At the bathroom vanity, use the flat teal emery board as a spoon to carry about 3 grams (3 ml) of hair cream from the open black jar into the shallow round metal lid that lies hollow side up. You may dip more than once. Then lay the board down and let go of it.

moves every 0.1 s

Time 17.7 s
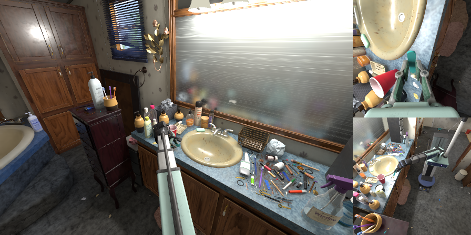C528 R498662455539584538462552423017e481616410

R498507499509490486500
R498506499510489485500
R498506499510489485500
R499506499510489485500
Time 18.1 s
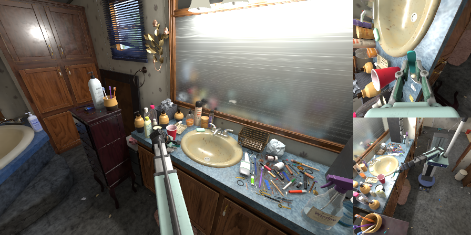C528 R497664455547571552482565426017e477624402

R498506499510489485500
R499505499511488485500
R500504498511488486500
R500503498512487486500
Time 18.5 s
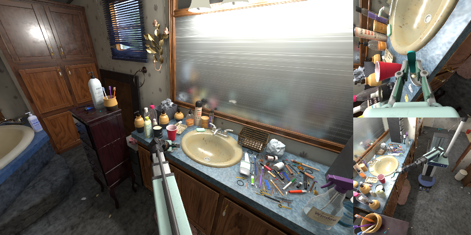C528 R497666454550557565502574433017e475633393

R500502498512488486500
R500502498512488486500
R500502498511488487500
R500503498510489488500
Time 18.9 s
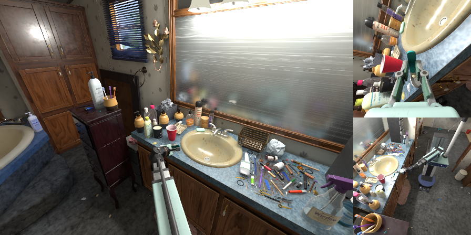C528 R497666454547537580526581448017e476642385

R499502499508491491500
R499502499506493493500
hold
hold
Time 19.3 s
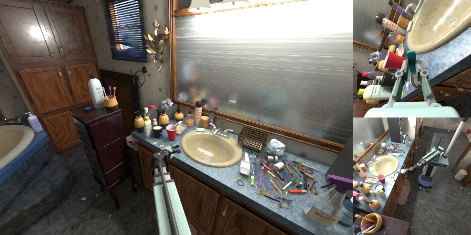C528 R497667453543528586536582455017e478648381

hold
hold
hold
hold
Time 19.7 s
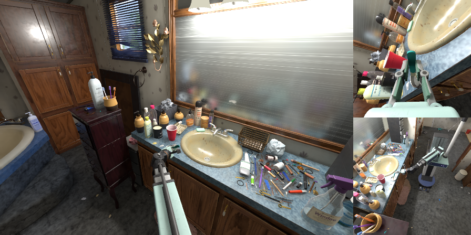C528 R497667453543528586536582455017e479648381

R500499500499502502500
R501498500498503505500
R501496500496506509500
R502495500494508513500
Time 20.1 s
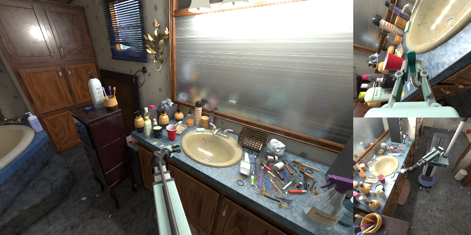C528 R497666453545533583528583452017e478645382

R501494499492510516500
R502493499492511518500
R504494498492512519500
R507496496492511519500
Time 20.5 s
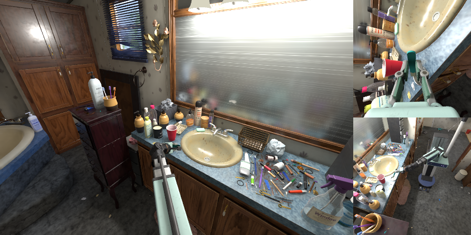C528 R498664453546548575507582443017e478636386

R512498492492510520500
R517501488492509520500
R521503485492509520500
R524504484492508520500
